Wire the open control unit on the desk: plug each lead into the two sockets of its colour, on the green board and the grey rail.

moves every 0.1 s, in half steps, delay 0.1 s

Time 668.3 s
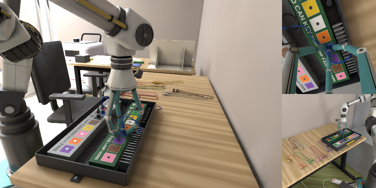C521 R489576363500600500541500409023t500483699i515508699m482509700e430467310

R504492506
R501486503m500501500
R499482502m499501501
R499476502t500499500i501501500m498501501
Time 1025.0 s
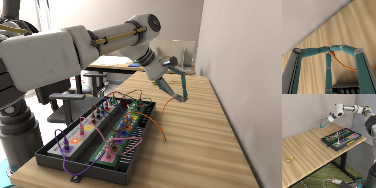C521 R542557397569570520434572478009t500492699i510505699m488506699e450514306

R415490585500540489500t500504499i493496498m507497498e601422575
R410502587499542485500m508497498e622404612
R411506585500542483500i492497497e635400649
R415516580501540484500t500501500i493499498m506498498
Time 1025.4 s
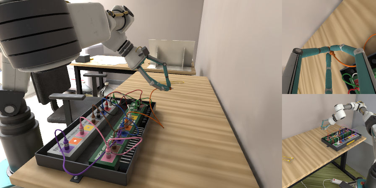C521 R527553410576565503435576493007t500493698i510504700m488505699e469500321

R422524577503536484500t500499500i495500498m505499498e610438700
R435536566503528486500i496500499m504499499e581448693
R446550551502522488500t500499500i496501499m504500499e555460676
R463562534501516492500t500501500i495499499m505499499e534478639
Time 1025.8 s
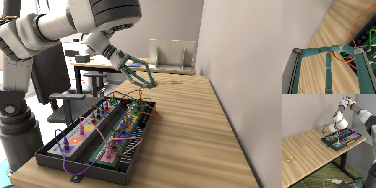C521 R513556422581557486443582507008t500492698i510504699m488506699e491487357

R478564522500510494500t500502500i494498498m507497498e523492603
R487552512501506496500t500497501i499501500m503499500e509496571
R493538508501504498500t500496501i500503500e506496542
R498526506t500496501m504499500e503494522
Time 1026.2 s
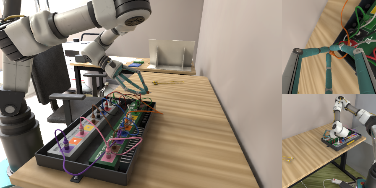C521 R508566427583553481449585511008t500492699i510503699m488506700e496484380

R499518502t500499500i499504500e499494510
Ri498504500m505499499e499496497
Ri497504500
Ri497504500m505498498
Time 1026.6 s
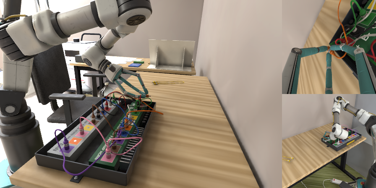C521 R507569427583552480449585512011t500489699i511504700m489506701e496483384

hold
Ri496503499
Rm505498498
hold
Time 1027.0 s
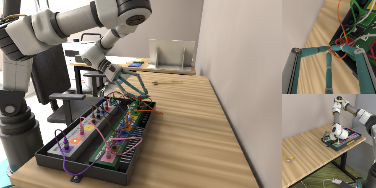C521 R507569427583553480449585512011t500489699i512506700m489506700e496484384

Ri495502499
Rm505498498
Ri494501498
R501508503m506498498
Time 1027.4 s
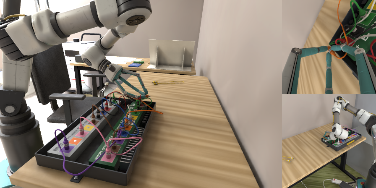C521 R507569427583553480449585512011t500489699i511507700m490506700e496484384

R501516503i493501498
R501524503i493501498
R501526503t500498500i495502498m504500498
R501524503
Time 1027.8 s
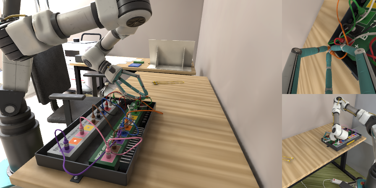C521 R507571427583553480449585512011t500489699i511506700m490505699e497485385

R501522503t500498500
R501520503i496502499m504500499
R501516503i496503499
R501514503
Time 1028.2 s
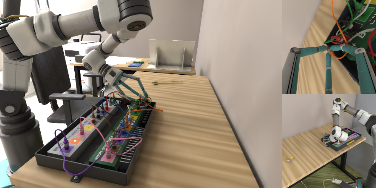C521 R507574427583553480449585512012t500487699i511504699m489505699e497488386

Ri496505500m504501500
Ri497505500
Ri498502500
Rt500506498i494497498m506496497
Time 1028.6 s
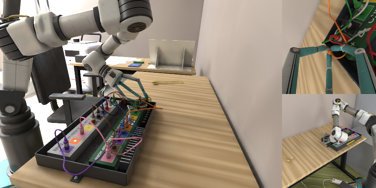C521 R507575427583553480449585512013t500486700i510506699m490507699e498489387

hold
Rt500506498i494497498
hold
hold
R502496501t500508498i492497497m508495497
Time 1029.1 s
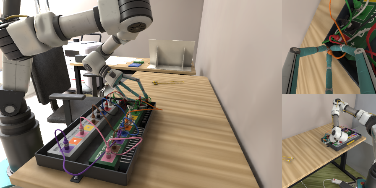C521 R507575427583553480449585512011t500486699i510504699m491506699e498489387

R500484500t500513496i486493494m515491494
R496464494501500504500t500518494i480489491m520488491e490464463
R490444486503500510500i479489491m521487491e477444439
R481426468504500518500t500516494e456414402
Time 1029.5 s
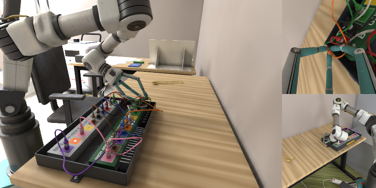C521 R507572427582553480448585512009t500489699i509505698m491506698e497486384

R471414450506502525500t500516494i479488491e437412357
R458414432507502534500e420442311
R453422422509502541500e409502280
R449434415511500546500e398558272
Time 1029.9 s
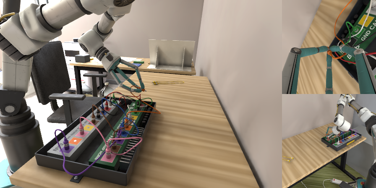C521 R502558418573565481436576515008t500489699i508505698m491506699e487473362

R445446409513500549500e390598288
R439464400512500551500e391640316
R438482398513500553500e389662349
R436492393513500555500
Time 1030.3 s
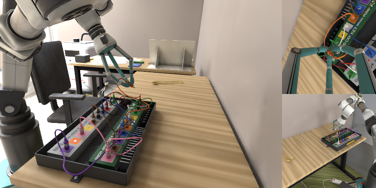C521 R490549402551585488417552521008t500489699i508505698m491506699e469487324

R436496391511500555500
R447498409508500545500
R462502434505500534500
R471502450503500527500
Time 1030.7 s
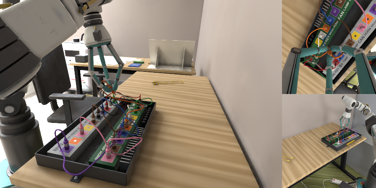C521 R476548383520598496405520523008t500489699i508505698m491506699e451512307

R473502455504500525500
R469502445505502529500
R460504427506502536500e375484457
R452512413508502545500e356466456
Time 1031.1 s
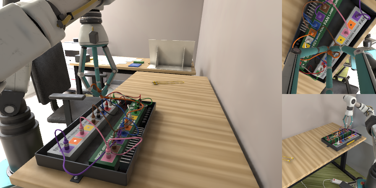C521 R469548373503600500403503524008t500489699i508505698m491506699e439516302

R451526411509500548500e354452464
R457544422509500546500e373442477
R469562443508500537500e402438489
R480572461506500525500e429442496
